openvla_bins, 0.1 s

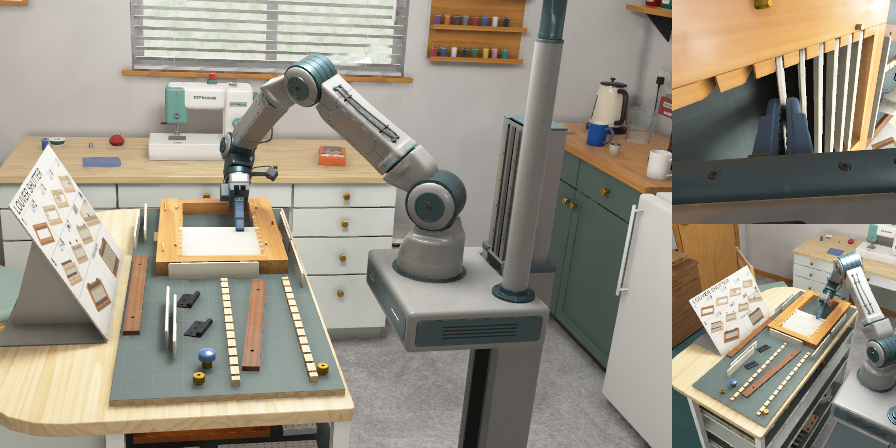R -234 8 1920, 8 91 -42, 16 -42 -89, 4. Base. Camera 708, 6 -94 -33

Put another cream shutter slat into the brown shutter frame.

128 128 128 128 128 128 36 128 128 128
